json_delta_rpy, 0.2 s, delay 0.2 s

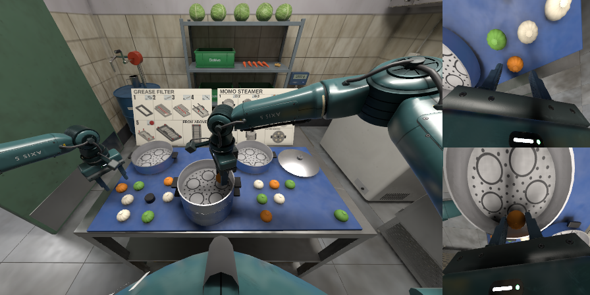R 426 -2 138, -1 1 -100, 95 32 -1, 37. L 460 398 66, 1 0 -100, -77 64 0, 56. Base. Head 0 40. Camera 115 0 524, 77 0 -64, 0 -100 0

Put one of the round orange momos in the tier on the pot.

{"right": {"position": {"x": 0.0, "y": 0.1, "z": -0.6}, "grip": 0.30}}
